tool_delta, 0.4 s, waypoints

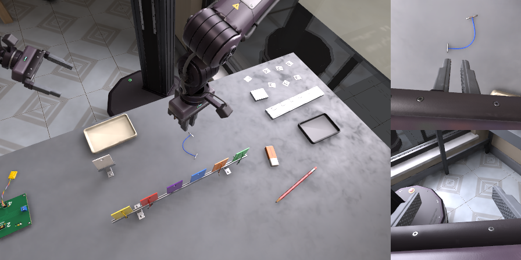R -377 603 525, 85 52 -3, -3 -1 -100, 110. L 29 539 337, -3 100 -3, -71 -4 -70, 15. Camera 1410, 8 86 51, 100 -9 0

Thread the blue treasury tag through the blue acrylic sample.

R500500500500500500500 L492484540505499498500
